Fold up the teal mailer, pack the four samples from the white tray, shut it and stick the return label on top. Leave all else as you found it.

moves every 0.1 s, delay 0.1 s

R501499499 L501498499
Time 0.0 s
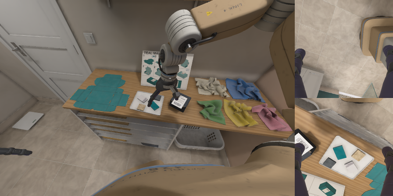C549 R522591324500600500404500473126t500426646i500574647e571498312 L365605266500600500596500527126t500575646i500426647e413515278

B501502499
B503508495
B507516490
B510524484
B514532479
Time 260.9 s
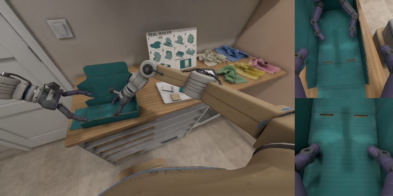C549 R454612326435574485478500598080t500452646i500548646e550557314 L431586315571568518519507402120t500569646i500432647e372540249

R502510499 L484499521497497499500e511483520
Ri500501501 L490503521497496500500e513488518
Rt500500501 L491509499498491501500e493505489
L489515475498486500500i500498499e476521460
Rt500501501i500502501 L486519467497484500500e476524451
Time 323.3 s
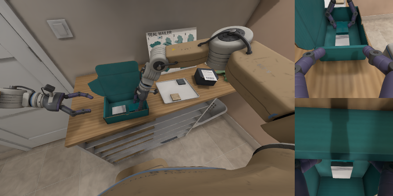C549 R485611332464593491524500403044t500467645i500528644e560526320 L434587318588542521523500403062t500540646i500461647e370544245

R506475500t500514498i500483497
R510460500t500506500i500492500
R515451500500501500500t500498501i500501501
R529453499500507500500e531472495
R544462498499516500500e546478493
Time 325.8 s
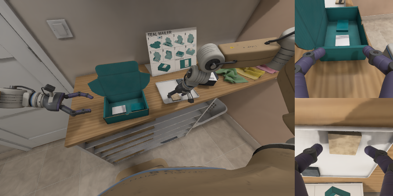C549 R548610349492593537402500479070t500456646i500543647e601525312 L434587318588542521523500403062t500540646i500461647e370543245

hold
hold
Rt500505500i500495500
hold
hold
Rt500505500i500495501
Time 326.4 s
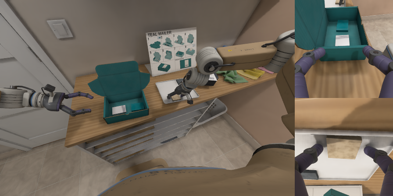C549 R547611350492593537402500479067t500458646i500541646e601525312 L434587319588542521523500403062t500540646i500461647e370544245

R502501499t500505500i500495501
Rt500505500
Rt500505500i500499500
Rt500505500
Rt500505500
Rt500505500i500499500
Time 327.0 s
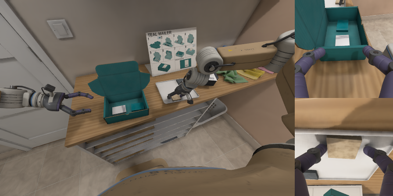C549 R548611350492593537402500478061t500464646i500542646e601525312 L434587319588542521523500403062t500540646i500461647e370543245

Rt500505500i500499500
Rt500505500
Rt500505500
Rt500505500i500500501
Rt500506500
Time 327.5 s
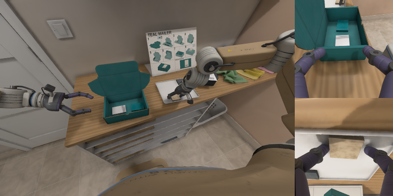C549 R548611350492593537402500479058t500468646i500542646e601525312 L434587319588542521523500403062t500540646i500461647e370544245

Ri500499500
Rt500506500
Rt500506500
hold
Rt500507499
Rt500507499
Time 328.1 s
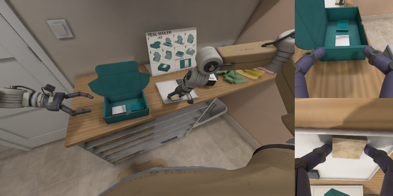C549 R548611350493593537402501479053t500473647i500542646e601525313 L434587319588542521523500403062t500540646i500461647e370544245

Rt500503499i500497500
Rt500506498i500491500
Rt500509497i500485499
R500501498t500511497i500484499
R501496499t500511497i500484498
R501489499500499500500
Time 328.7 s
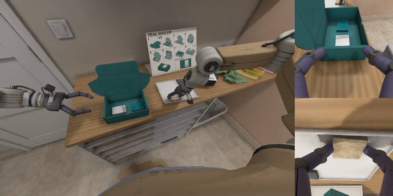C549 R548611349492593536402500478049t500475646i500540646e601525312 L434587318588542521523500403062t500540646i500461647e370543245

R501474499500493500500
R499462498500486500500
R495460496500478500500
R488465494500472500500
R482475492500470500500
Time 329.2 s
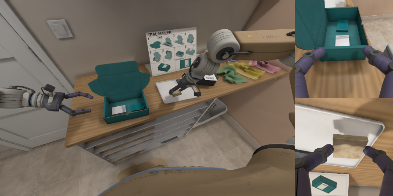C549 R544594348480593532416500447049t500475646i500540646e607518308 L434587318588542521523500403062t500540646i500461647e370543245

R477483490500469500500e497492500
R474489489500469500500e492493503
R474492488500468500500
R473493488500469500500
R471492488500469500500
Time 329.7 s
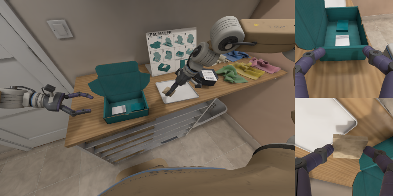C549 R531590343467593518452500412049t500475646i500540646e603515309 L434587318588542521523500403062t500540646i500461647e370544245

R468493487500469500500
R463494486500469501500
R455495485500472500500
R448496485500477500500e450493513
R443498485500484500500e446493510
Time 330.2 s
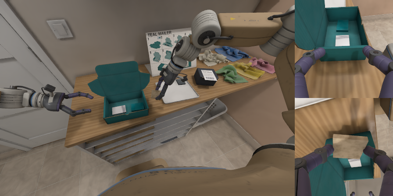C549 R507587335463593498504500400049t500475646i500540646e586513315 L434587318588542521523500403062t500540646i500461647e370543245

R442499486500489501500
R443500487500493501500
R443500487500493501500
R443500487501493501500
R445502487501494501500
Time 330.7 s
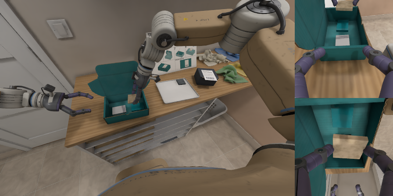C549 R477588329464593492519500402049t500475646i500540646e557512316 L434587318588542521523500403062t500540646i500461647e371543245

R452511489501495501500
R462519491500496500500
R479514495
R494505498501500501500
hold
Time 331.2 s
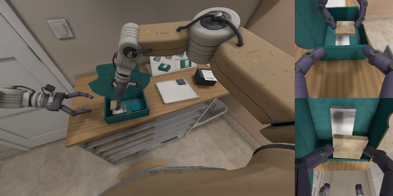C549 R463594326464593491524499403049t500475646i500540646e540517312 L434587318588542521523500403062t500540646i500461647e371543245

hold
hold
hold
R502512499
R503526499
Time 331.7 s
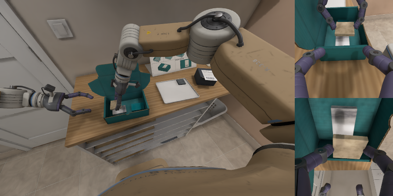C549 R463596326464593491524500403049t500475646i500540646e540518313 L434587318588542521523500403062t500540646i500461647e371543245

R503531499
R502526499
R502520498
R502513498
R502506499
